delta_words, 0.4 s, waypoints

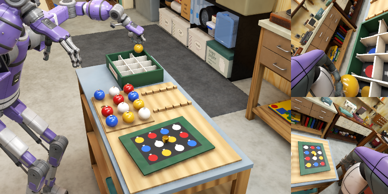R -278 417 905, 0 100 0, 96 0 -29, 96, tips 15 -12 123, 21 106 124, 4 106 125, -13 107 122. L -56 697 1694, 12 97 21, -93 4 35, 1, tips 17 -35 106, 19 -56 108, 6 -45 62, -10 -43 55. Base. Camera 825, -1 53 85, 100 2 0

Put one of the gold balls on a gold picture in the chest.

L down 39 tipaway 1 tipleft 1 close 1t501494497i501505497m500500500r500500500
